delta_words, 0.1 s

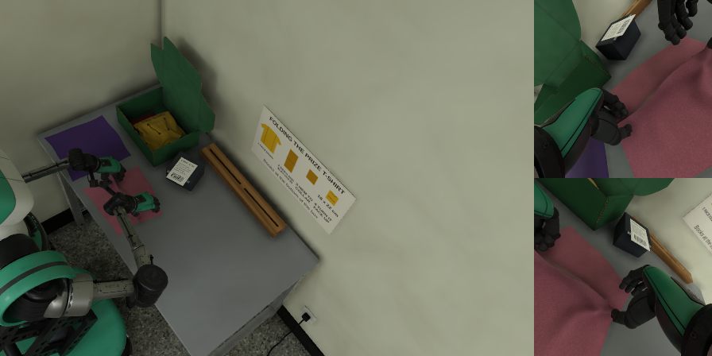R -186 1493 782, 2 100 1, 70 -2 72, 43, tips 15 18 124, 21 75 125, 4 76 125, -13 76 122, -27 78 109. L -319 1520 916, 1 100 2, -85 2 -52, 18, tips 15 -31 124, 21 -64 125, 4 -66 125, -13 -63 122, -27 -65 109. Base. Camera 1534, 16 82 54, 98 -19 0

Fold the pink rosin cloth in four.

R right 0 tipaway 0 open 1t500499500i500500500m500500500r500500500l500500500 L left 1 down 3 tipaway 0 close 18t502479493i500510497m500504498r500502500l500502500 B500500500
